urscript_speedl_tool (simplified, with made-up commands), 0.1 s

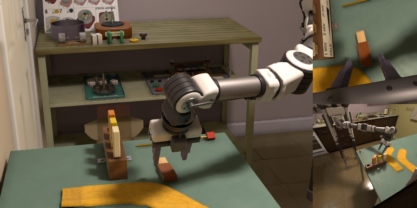R 25 539 1058, -11 88 46, 97 -1 24, 59. Base. Camera 1445, -1 36 93, 100 2 0

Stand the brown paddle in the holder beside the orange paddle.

speedl(in_tool([-0.016, -0.002, 0.093, 0.00, 0.00, 0.00]), a=5)
rq_move(119)
set_base([0.000, 0.000, 0.00])
